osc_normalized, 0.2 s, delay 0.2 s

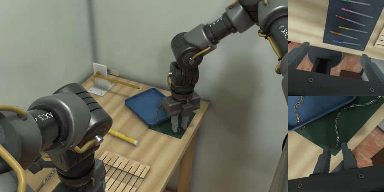R 427 -527 28, 0 0 -100, -64 -77 0, 25. L 455 -47 154, 0 0 -100, 0 -100 0, 110. Camera 162 268 760, 36 -72 -59, -90 -45 0

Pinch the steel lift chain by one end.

[-0.007, -0.004, -0.020, 0.000, 0.000, 0.000, 0.55, 0.000, 0.000, 0.000, 0.000, 0.000, 0.000, -1.00]
